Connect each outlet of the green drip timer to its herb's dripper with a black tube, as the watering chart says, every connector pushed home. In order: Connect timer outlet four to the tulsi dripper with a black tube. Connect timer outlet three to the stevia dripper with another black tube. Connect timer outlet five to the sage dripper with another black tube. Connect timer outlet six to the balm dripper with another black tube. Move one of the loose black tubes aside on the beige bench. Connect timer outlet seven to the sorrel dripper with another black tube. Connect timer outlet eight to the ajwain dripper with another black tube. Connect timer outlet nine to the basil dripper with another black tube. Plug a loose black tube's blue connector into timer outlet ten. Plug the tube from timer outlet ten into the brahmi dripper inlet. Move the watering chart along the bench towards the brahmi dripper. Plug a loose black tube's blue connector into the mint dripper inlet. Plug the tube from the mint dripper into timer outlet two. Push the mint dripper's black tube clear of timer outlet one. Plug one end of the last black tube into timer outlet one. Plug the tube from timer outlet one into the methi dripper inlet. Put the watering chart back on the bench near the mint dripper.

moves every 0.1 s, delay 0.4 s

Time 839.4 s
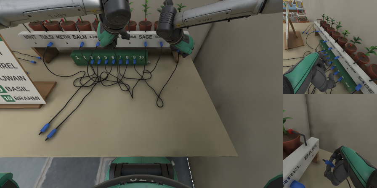C555 R546569365505589546600494501003t521534606i518557609m506546563r490544556l478542551e579502290 L477547353531572562595482475014t517474606i517432608m506457574r490460566l479461559e409515287 E500543

R501499513495498500500t500508497
R501499513496498499500t500507497i501493496
R501499514496498499500
R502499513496498499500
R501499510
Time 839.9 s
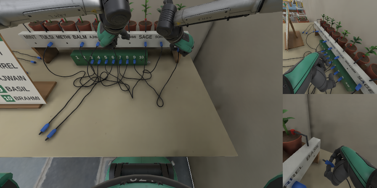C555 R547569367504590543600494502003t520534606i519557609m506546563r490544556l478542551e578502290 L477547353531572562595482475014t517474606i517432608m506457574r490460566l479461559e409515287 E500543

R500499507t499507497
R500499505
R500499504
R500499504t500506497
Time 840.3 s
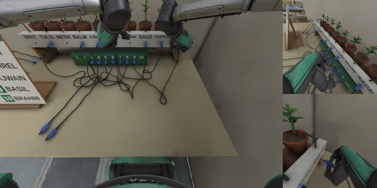C555 R547569372504593537600493505003t520534607i518557609m506546563r490544556l478542551e574504292 L477547353531572562595482475014t517474606i517432608m506457574r490460566l479461559e409515287 E500543

R501499503i501494496
R502499502
R502499502t500508497i501492496
R501499502t500507497i501493496
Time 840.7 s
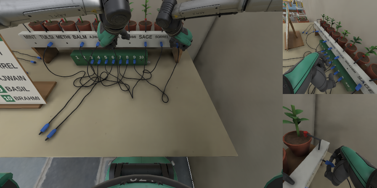C555 R547569375504593536600493506003t519534607i518557609m506546563r490544556l478542551e573505293 L477547353531572562595482475014t517474606i517432608m506457574r490460566l479461559e409515287 E500543

Rt501508497i502492496
Rt502509496i502490495
Rt502511495i502489494
Rt502514493i503486492r500499500
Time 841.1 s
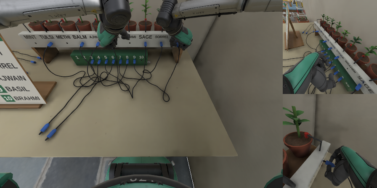C555 R548569376504593537600493506003t518534606i518557608m506546563r490544556l478542551e573505293 L477547353531572562595482475014t517474606i517432608m506457574r490460566l479461559e409515287 E500543

R499499503t503521487i505481486m500499501r500499501
R499499505t503522486i505479485m500499500
R498500506t503522486
R498500507i505478484r500500499
